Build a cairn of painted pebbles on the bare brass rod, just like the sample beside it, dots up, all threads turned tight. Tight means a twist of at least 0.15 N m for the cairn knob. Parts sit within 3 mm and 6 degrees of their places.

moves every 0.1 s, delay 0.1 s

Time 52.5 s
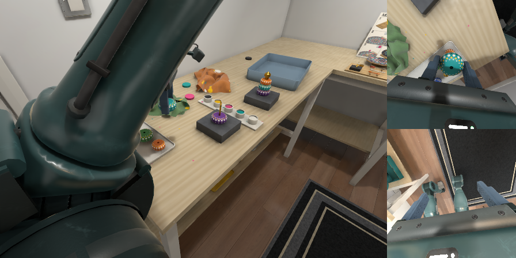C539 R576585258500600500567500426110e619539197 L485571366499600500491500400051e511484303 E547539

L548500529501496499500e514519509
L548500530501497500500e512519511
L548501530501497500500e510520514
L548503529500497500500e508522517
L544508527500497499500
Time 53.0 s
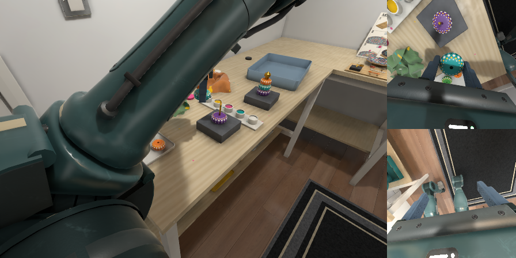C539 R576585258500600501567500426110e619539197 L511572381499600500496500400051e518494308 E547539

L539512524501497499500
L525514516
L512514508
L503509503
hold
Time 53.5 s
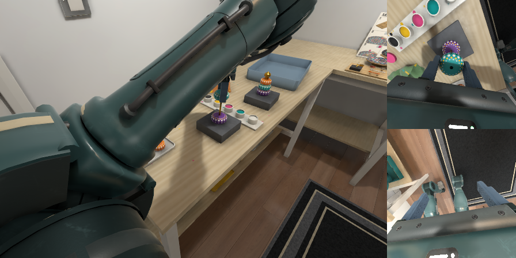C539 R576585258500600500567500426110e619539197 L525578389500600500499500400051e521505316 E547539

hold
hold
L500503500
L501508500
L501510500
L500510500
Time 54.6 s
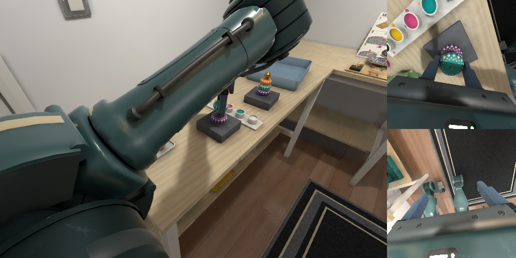C539 R576585258500600500567500426110e619539197 L525590389500600500499500400051e522510318 E547539

L500514500e499504504
L500506500
L500502500
hold
hold
L500501500500500500513
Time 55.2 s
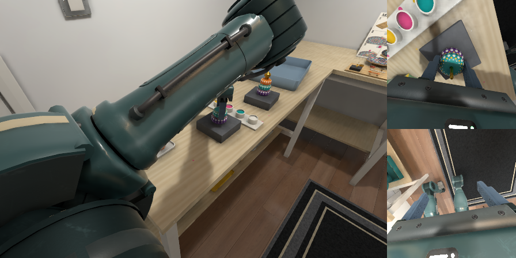C539 R576585258500600500567500426110e619539197 L525595389500600500499500400051e522512319 E547539

hold
hold
hold
L500495500
L500488500
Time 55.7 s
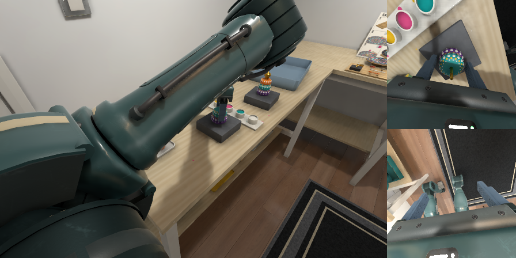C539 R576585258500600500567500426110e619539197 L525595389500600500499500400064e522512319 E547539

L500476500
L500462500
L490458495499500500491
L472466487499501501500
L457479480499502500500e491471484
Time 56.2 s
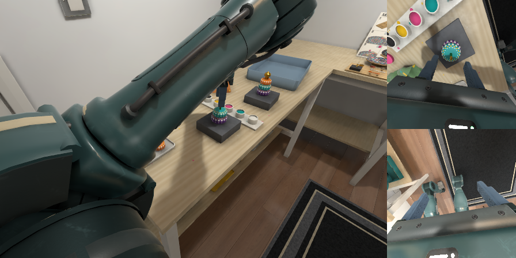C539 R576585258500600500567500426110e619539197 L522580388500600500499500400055e521506316 E547539

L450489476500503500500e489471485
L449496475500503500500e488476489
L448500475e488480492
L447503476499502501500e486482496
L448508476499503501500
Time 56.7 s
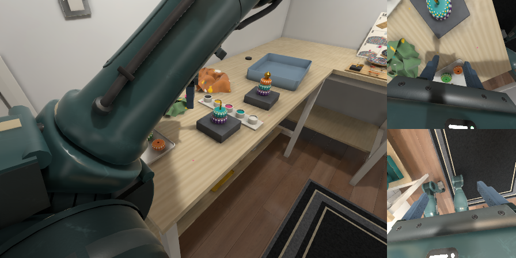C539 R576585258500600500567500426110e619539197 L496575376500600500495500400055e515492309 E547539

L451516477499503500500
L456526479500502500500
L464535484500502500500
L476542489500502500500
L487540494500502501500e487509523
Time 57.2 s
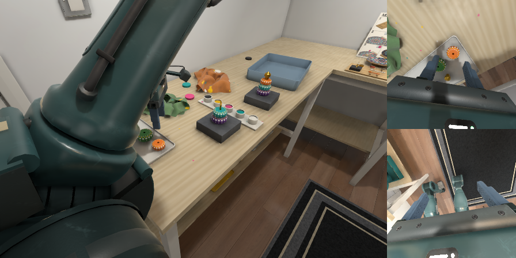C539 R576585258500600500567500426110e619539197 L473587366500600500491500400055e507488314 E547539

L495530497e492509517
L500517500
L501507500500500500500
hold
hold
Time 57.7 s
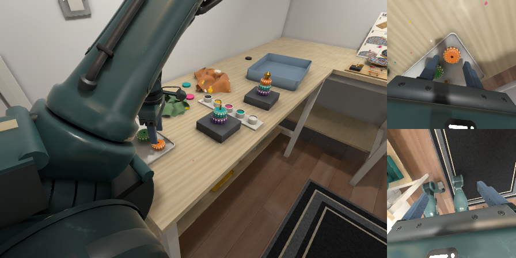C539 R576585258500600500567500426110e619539197 L471599365500600500489500401055e503491322 E547539

L500506500
L501513500
L501520499500500499500
L501522499
L500520499
L501515500
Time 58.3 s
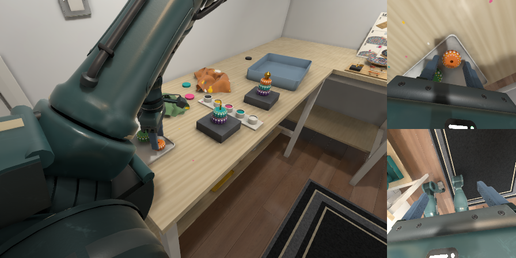C539 R576585258500600500567500426110e619539197 L471606365500600500490500401055e502494326 E547539

L500508500
L500503500
hold
hold
L500500500500500500460
L500500500500500500460
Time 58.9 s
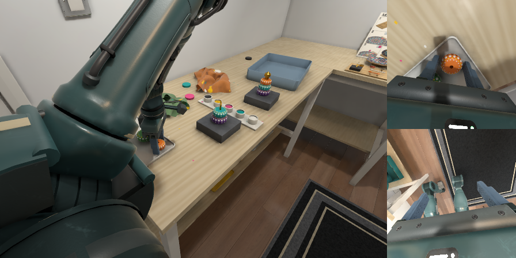C539 R576585258500600500567500426110e619539197 L471610365500600500489500401055e501497328 E547539

L500500500500500500460
L500500500500500500490
L500500500500500500490
L500500500500500500490
L500496500
L500488500
